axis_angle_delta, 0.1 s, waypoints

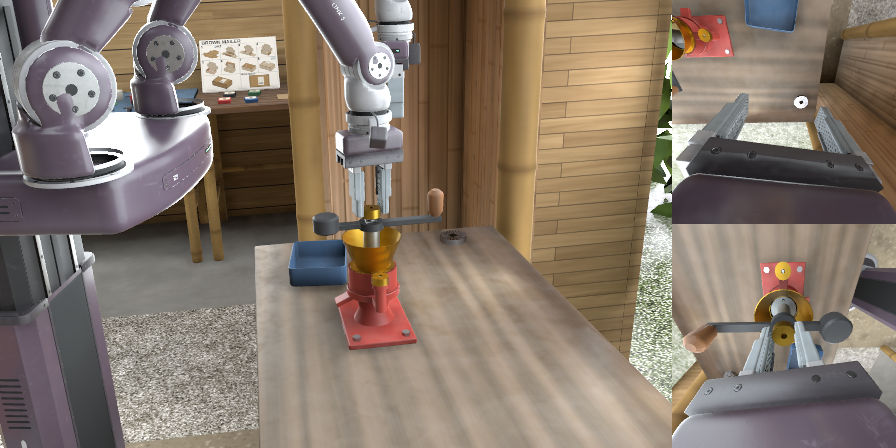R 412 51 209, -1 0 -100, -93 -37 1, 31. L 454 321 318, 0 0 -100, 0 100 0, 94. Base. Camera 453 -956 552, -9 93 -35, 100 8 -5

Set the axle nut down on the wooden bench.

right position: 0.1 -0.1 0.1; rotation: 0.01 -0.01 1.00 43.8; gripper: 2.5
left position: 0.0 0.0 0.0; rotation: -0.74 -0.67 0.03 0.2
base: 0.0 0.0 0.0
